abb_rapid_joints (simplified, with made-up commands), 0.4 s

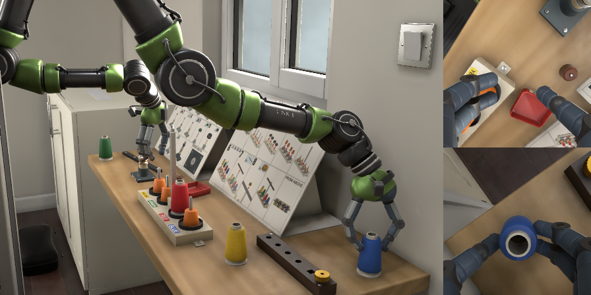R joints 6 24 51 -37 -46 -147, 625 -362 66, -13 -28 -95, -90 43 0, 32, tips 0 -25 145, 12 25 146, -12 24 146. L joints -8 -31 120 -32 -64 -124, 317 239 121, 0 0 -100, 77 64 0, 42, tips 0 30 145, 12 -29 146, -12 -29 146. Torso joints 726. Base. Camera 28 -1095 513, 33 90 -27, 94 -34 1
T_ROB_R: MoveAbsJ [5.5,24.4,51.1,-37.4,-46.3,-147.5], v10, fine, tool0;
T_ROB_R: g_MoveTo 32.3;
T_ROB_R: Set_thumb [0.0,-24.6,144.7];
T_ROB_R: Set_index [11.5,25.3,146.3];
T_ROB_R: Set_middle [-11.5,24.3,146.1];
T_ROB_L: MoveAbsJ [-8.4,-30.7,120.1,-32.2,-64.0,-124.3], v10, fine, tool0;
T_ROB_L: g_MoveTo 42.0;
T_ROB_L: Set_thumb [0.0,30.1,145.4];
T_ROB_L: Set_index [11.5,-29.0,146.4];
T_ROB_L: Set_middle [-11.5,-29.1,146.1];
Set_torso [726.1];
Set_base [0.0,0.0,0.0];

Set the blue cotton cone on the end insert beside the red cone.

T_ROB_R: MoveAbsJ [0.8,15.0,74.6,-32.9,-59.2,-155.2], v300, fine, tool0;
T_ROB_R: g_MoveTo 17.7;
T_ROB_R: Set_thumb [0.0,-12.7,140.7];
T_ROB_R: Set_index [11.5,14.8,143.4];
T_ROB_R: Set_middle [-11.5,14.3,143.2];
T_ROB_L: MoveAbsJ [-8.4,-30.8,120.2,-32.2,-63.9,-124.3], v10, fine, tool0;
T_ROB_L: g_MoveTo 42.2;
T_ROB_L: Set_thumb [0.0,29.4,145.3];
T_ROB_L: Set_index [11.5,-29.1,146.3];
T_ROB_L: Set_middle [-11.5,-29.2,146.1];
Set_base [0.1,0.0,0.0];
